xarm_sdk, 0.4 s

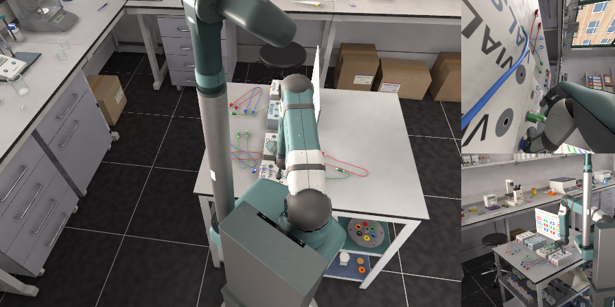R 477 334 60, 72 -6 -69, 10 99 3, 30, tips 15 16 111, 15 79 111, 7 43 73. Base. Camera -366 -159 1173, 46 45 -76, 66 -75 -5
arm.set_servo_cartesian([476.5, 334.2, 59.9, 177.7, 46.1, 172.3])
arm.set_gripper_position(262)
arm.move_thumb(15.0, 16.4, 110.8)
arm.move_index(15.2, 79.2, 111.4)
arm.move_middle(6.6, 42.8, 73.4)
base.move(0.0, 0.0, 0.0)

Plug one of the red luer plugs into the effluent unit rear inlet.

arm.set_servo_cartesian([439.1, 327.9, 103.9, 176.7, 42.7, 171.7])
arm.set_gripper_position(305)
arm.move_thumb(14.8, 13.2, 110.8)
arm.move_index(15.0, 81.3, 111.7)
arm.move_middle(6.6, 42.7, 73.5)
